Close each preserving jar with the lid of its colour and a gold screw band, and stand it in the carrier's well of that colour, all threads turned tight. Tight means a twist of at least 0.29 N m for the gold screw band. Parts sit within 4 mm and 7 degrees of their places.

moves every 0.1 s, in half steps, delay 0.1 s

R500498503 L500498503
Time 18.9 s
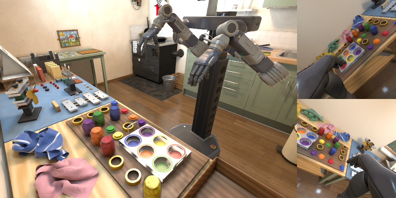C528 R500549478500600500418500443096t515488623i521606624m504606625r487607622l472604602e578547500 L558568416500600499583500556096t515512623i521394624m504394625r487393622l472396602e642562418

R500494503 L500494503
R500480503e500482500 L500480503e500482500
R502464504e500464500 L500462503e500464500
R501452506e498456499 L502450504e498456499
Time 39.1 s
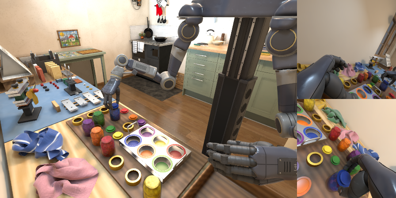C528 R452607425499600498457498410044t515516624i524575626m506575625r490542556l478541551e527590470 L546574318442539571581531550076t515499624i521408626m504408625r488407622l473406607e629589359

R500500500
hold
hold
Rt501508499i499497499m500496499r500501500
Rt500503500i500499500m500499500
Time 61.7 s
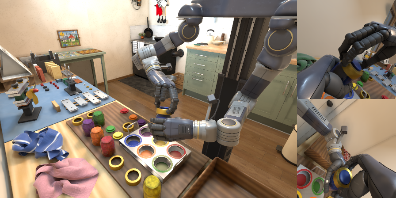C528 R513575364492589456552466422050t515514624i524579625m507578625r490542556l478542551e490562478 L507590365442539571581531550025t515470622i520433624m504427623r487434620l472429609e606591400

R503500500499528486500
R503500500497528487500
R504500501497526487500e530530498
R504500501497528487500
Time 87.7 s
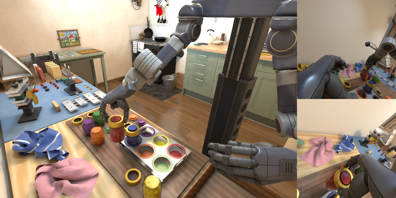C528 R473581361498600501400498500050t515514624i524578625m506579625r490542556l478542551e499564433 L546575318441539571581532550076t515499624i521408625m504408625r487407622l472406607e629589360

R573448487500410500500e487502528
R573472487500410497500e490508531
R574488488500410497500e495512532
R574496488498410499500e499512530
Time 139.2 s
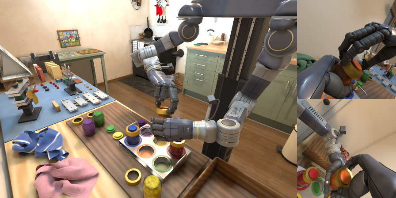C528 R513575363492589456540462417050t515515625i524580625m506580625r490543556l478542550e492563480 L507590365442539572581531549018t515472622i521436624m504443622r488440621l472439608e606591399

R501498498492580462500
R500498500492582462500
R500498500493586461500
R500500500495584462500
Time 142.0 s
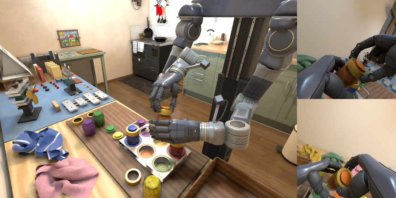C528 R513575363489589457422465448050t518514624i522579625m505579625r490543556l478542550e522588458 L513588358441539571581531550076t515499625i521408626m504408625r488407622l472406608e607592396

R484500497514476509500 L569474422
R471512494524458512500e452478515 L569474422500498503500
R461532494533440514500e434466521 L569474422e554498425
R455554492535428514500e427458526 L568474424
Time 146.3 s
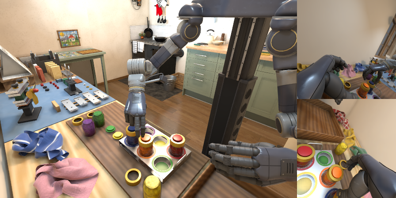C528 R487598368500600498495498400059t515510624i524584625m507584626r490539564l478539558e498573470 L547575318440538570580532550076t515499625i521408626m504408625r488407622l472406608e630589360

R410528579501528498500r500501502e525512552
R418550572500528500500e531516544
R428568563502524501500
R450574545502516501500
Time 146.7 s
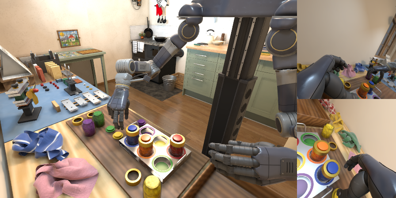C528 R468606385500600498475498403059t515510624i524584625m507584626r490540566l478539559e505577479 L547575318440539570580532550076t515499625i521408626m504408625r488407622l472406608e630589360

R473568527502508501500
R490550512
R497530503499502502500
R500512500
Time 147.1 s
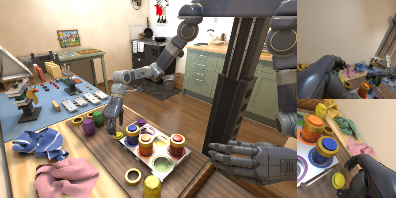C528 R462619390500600498469499405059t515510624i524584625m507584626r490540566l478539559e510580480 L547575318440538570580532550076t515499625i521408626m504408625r488407622l472406608e630589360

R503502500
hold
hold
R502498501
hold
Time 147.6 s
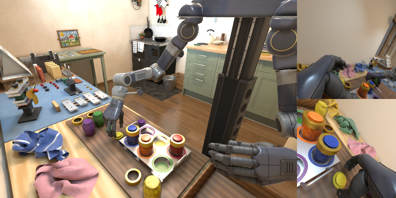C528 R462620389500600498469498405059t515510624i524584625m507584626r490540566l478539559e511581480 L547575318440538570580532550076t515499625i521408626m504408625r488407622l472406608e630589360

R502504501
R502516501
R500524500
R500526500
R502520501
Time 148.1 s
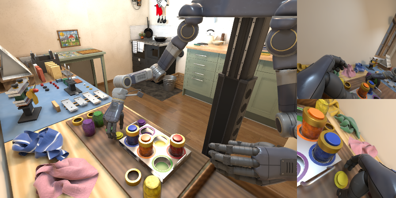C528 R462624389500600498469498405059t515510624i524584625m507584626r490540566l478539559e512582479 L547575318440538570580532550076t515499625i521408626m504408625r488407622l472406608e630589360

R502514501
R502508501t500508500i500492500m500495500
R502504501t500510500i500490500
Ri500495500m500495500
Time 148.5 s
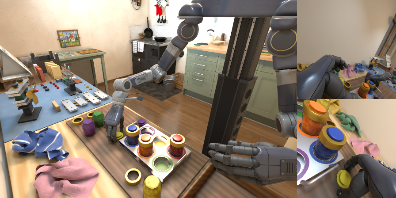C528 R462627389500600498469498405055t515511624i524580626m507581626r490540566l478539559e512582479 L547574318440538570580532550076t515499625i521408626m504408625r488407622l472406608e630589360

Rt500504500i500496500m500494500
R500504500500500500500t500499500i500499500m500494500
Rt500503499i500497499m500498499
Rt500509499i500496499m500499499r500500497l501500498
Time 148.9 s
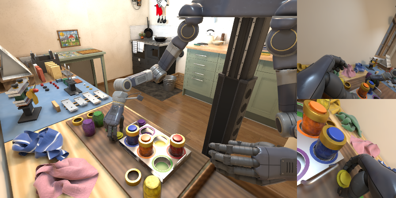C528 R462627389500600498469498405047t515514625i524575626m507575626r490540566l478539559e512582479 L547575318440538570580532550076t515499625i521408626m504408625r488407622l472406608e630589360

Rt501512499i500495499
R500496503m500497499l501501497
R500486503i499495500r500500497e492494506
R502466501i499493499m500495499l500500498
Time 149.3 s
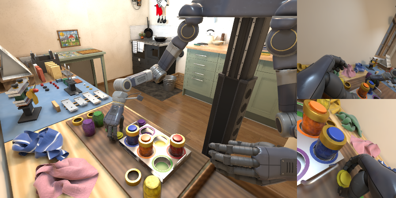C528 R462627389500600498469499405044t515516624i524575625m507576625r490540563l479540557e511581479 L547575318440538570580532550076t515499625i521408626m504408625r488407622l472406608e630589360

R502442501r500500497l500500498
R503422500t501510499r500500497l500500498
R507412495
R514414480m500497499r500501497l500501498
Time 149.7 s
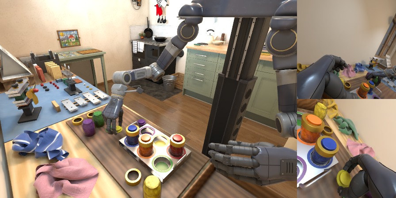C528 R462613389499600498468498405044t515516625i524574625m507575625r490540560l479540554e507578480 L547574318440538570580532550076t515499625i521408626m504408625r488407622l472406608e630589360

R525422456500498500500
R541440428e450468457
R553462407500498500500r499501498l500501498
R562482396
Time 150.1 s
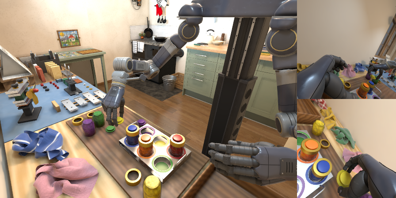C528 R467599379500600498469498405044t515516625i524574625m507575625r491541558l478541552e499573474 L547575318440538570580532550076t515499625i521408626m504408625r488407622l472406608e630589360

R563492391500498500500
R563498391r500502499e483476411
R565498393499498502500e489472409
R565498393499496502500e500472405
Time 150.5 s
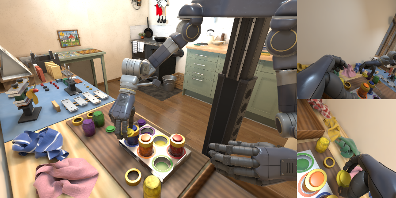C528 R483597352500600499471499404044t515516625i524574625m507575625r490543556l478542551e493567450 L547575318440538570580532550076t515499625i521408626m504408625r488407622l472406608e630589360

R562498393e509470401
R559500396e516468405
R555500405497498500500e524468411
R545498426
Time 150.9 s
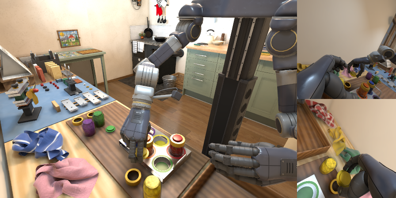C528 R495597331500600499472499404044t515516625i524574625m507575625r490543555l478542551e495561434 L547575318440538570580532550076t515499625i521408626m504408625r488407622l472406608e630589360

R528498453
R513498477
hold
hold
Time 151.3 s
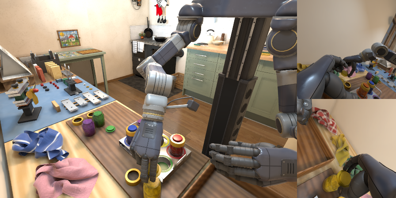C528 R502597319500600499473498404044t515516625i524574625m507575625r490543555l478542551e500557422 L547575317440538570580532550076t515499625i521408626m504408625r488407622l472406608e630589360

R500500503
hold
hold
R499516504
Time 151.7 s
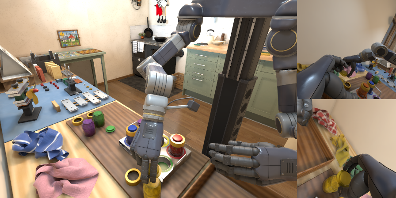C528 R502597318500600498473498404044t515516625i524574625m507575625r490543555l478542551e500557422 L547575318440538570580532550076t515499625i521408626m504408625r488407622l472406608e630589360

R499532507
R501536506
R500530503
R502524504
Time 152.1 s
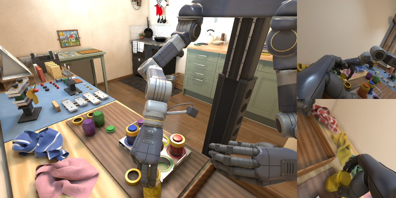C528 R502603319500600498473498404044t515516625i524574625m507575625r490543555l478542551e501560423 L547575318440538570580532550076t515499625i521408626m504408625r488407622l472406608e630589360

R500516503
R500510503
R500506503
hold
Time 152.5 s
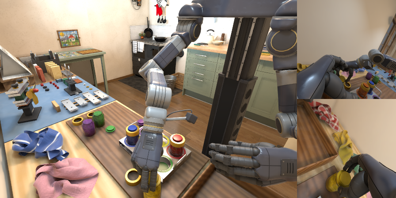C528 R502607319500600498473498404044t515516625i524574625m507575625r490543555l478542551e502561424 L547575318440538570580532550076t515499625i521408626m504408625r488407622l472406608e630589360

R500500503
hold
hold
hold
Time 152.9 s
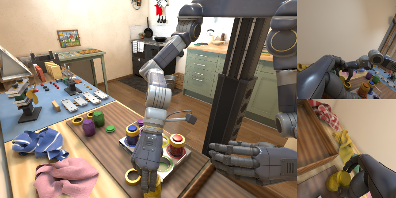C528 R502607319500600498473498404044t515516625i524574625m507575625r490543555l478542551e502561424 L547575318440538570580532550076t515499625i521408626m504408625r488407622l472406608e630589360

hold
R501498506
hold
R499500504
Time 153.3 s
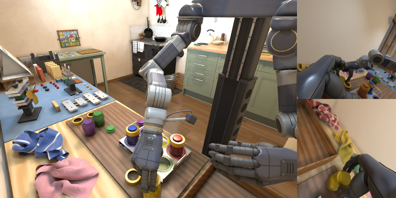C528 R502607319500600498473498404044t515516625i524574625m507575625r490543555l478542551e502561424 L547575318440538570580532550076t515499625i521408626m504408625r488407622l472406608e630589360

hold
hold
R502498504t500508499i499495499m500498500
Rt500503500i500498500m500499500
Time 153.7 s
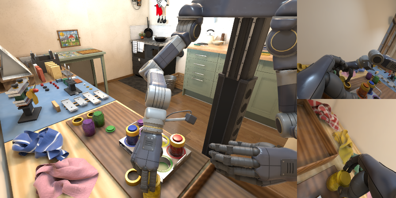C528 R502607319500600498473498404044t515516625i524574625m507576625r490543555l478542551e502561424 L547575318440538570580532550076t515499625i521408626m504408625r488407622l472406608e630589360

R500496503t500499500i500501500m500501500
R500494503t500498500i500502500m500502500
R499486504500498500500t500497500i500503500m500503500
R498474506t501500500i499500500m500501500
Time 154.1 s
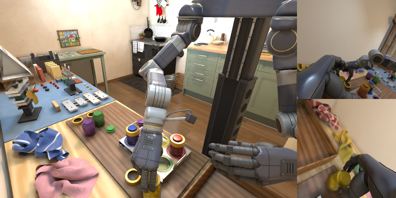C528 R501606319500600498474498404048t515514625i524577625m507578625r490543555l478542551e502561424 L547575318440538570580532550076t515499625i521408626m504408625r488407622l472406608e630589360

R489460514500492500500t500495500i500506500m500505500r500498502l500499502
R477454525500484500500t500491500i500511500m500510500r500499504l500499503e473482517
R460472540500476500500t500492500r500498507l501498506e469490534
R450506552500468500500l500499504e476508545
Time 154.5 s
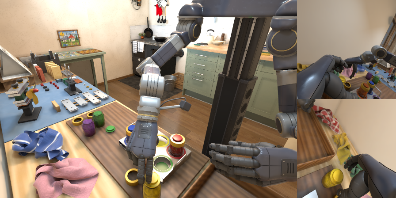C528 R496599324499600498485498401065t515507625i524586625m507586625r490542559l478541554e497559428 L547575318440538570580532550076t515499625i521408626m504408625r488407622l472406608e630589360

R447542555501468498500r500499503e486520545
R452564549501470498500r500500502l500500502e496522536
R468572536500478500500r500500502e507522524
R482568522499488502500e511520512
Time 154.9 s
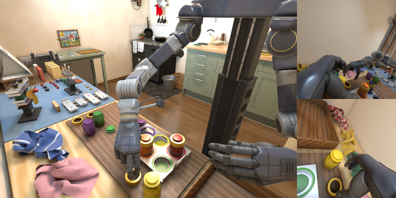C528 R486611334501600499506499400068t515505625i524588625m507588625r490541563l478540557e495563437 L547574318440538570580532550076t515499625i521408626m504408625r488407622l472406608e630589360

R493550512500494500500r500500502l501500501
R498530506500498500500
R502512501l500500501
Rr500499501l500499501
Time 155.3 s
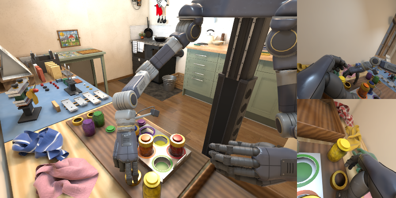C528 R485619335501600499509499400068t515505625i524588625m507588625r490541565l479540558e497566437 L547575318440538570580532550076t515499625i521408626m504408625r488407622l472406608e630589360

hold
R500498503
R500500503
R502510501
R502522501
R502526501499500502500
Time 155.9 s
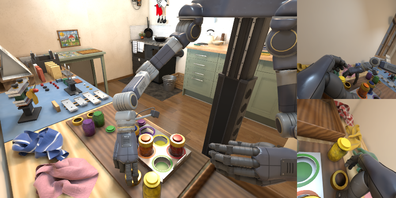C528 R485621335500600499509499400068t515505625i524588625m507588625r490540566l478539559e498566437 L547575318440538570580532550076t515499625i521408626m504408625r488407622l472406608e630589360

R500524503
R500518503
R500512503t500503500i500495500m500496500
Rt500511500i500488500m500488500
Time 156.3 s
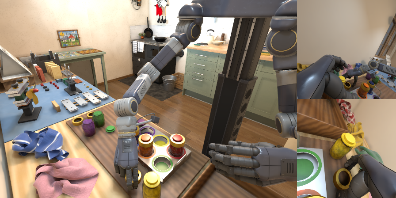C528 R485626335500600498509498400068t515505625i524588625m507588625r490540566l478539559e499567436 L547575318440538570580532550076t515499625i521408626m504408625r488407622l472406608e630589360

R500502503i500488500
Rt500510500i500488500m500488500
Rt500499500i500499500m499500500
Rt501513498i499495499m499496498r500500499l501500499
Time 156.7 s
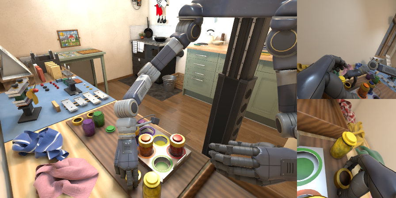C528 R485626335500600498509498400052t515511625i524578626m507578626r490540566l478539559e499568436 L547575318440538570580532550076t515499625i521408626m504408625r488407622l472406608e630589360

Rt502528495i498490498m499491497r500500497l501500497
Rt503536492i498484497m500485496
Ri498483497r500500497
Rt502535491i498480496m500482495r500500497l501501497
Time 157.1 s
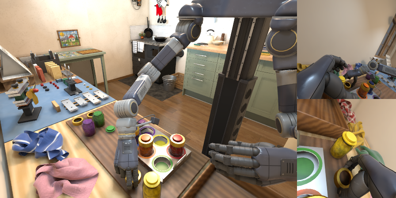C528 R485627335500600498509498400050t516514624i524579625m506578625r490540563l479539556e499568436 L547575318440538570580532550076t515499625i521408626m504408625r488407622l472406608e630589360

hold
R502490501r500500497
R502478501r500500497l500500498
R500460503
R502444504
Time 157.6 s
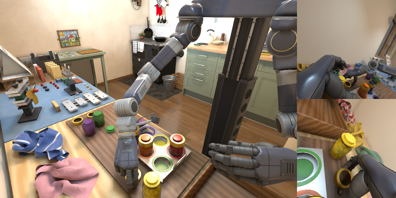C528 R485625335500600498509498400050t515514624i523579625m506578625r491540560l479540554e499567436 L547575318440538570580532550076t515499625i521408626m504408625r488407622l472406608e630589360

R504430501500498500500r500501498l500501499
R508422496500494500500e478468492
R518420484501484498500
R531426471503472500500r499501499l500501499
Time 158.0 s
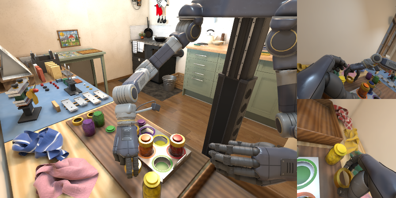C528 R486608334500600498513498401050t515514624i523579625m506578625r491541557l479541552e494561435 L547574318440538570580532550076t515499625i521408626m504408625r488407622l472406608e630589360

R545442457509460502500
R553460448512454505500
R555478449513454506500r500502499
R548494457515460507500
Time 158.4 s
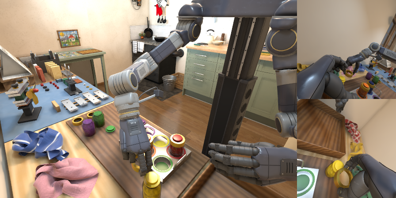C528 R496597324497600505542506409050t515514624i523579625m506578625r490541557l478541551e499548417 L547575318440538570580532550076t515499625i521408626m504408625r488407622l472406608e630589360

R534502471512472507500
R520502485506484505500
R508500496503492503500
hold
